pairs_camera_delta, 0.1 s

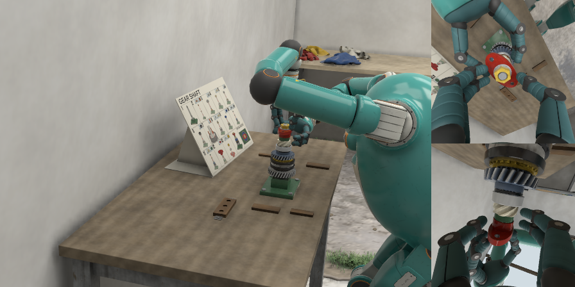R 230 -27 1920, -54 34 -77, 82 40 -40, 56, tips 0 -37 145, 12 37 146, -12 36 146. L 226 -66 1895, -3 95 31, 52 28 -81, 47, tips 0 32 145, 12 -33 146, -12 -31 146. Camera 766, 3 -95 -32

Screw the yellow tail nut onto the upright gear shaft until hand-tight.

R: position x=+8 y=-7 z=+22 grip=+1 thumb thumb_x=+0 thumb_y=+0 thumb_z=+0 index index_x=+0 index_y=-1 index_z=+0 middle middle_x=+0 middle_y=+1 middle_z=+0 | L: position x=+0 y=-16 z=-15 grip=-1 thumb thumb_x=+0 thumb_y=+0 thumb_z=+1 index index_x=+0 index_y=+2 index_z=+0 middle middle_x=+0 middle_y=+0 middle_z=+0
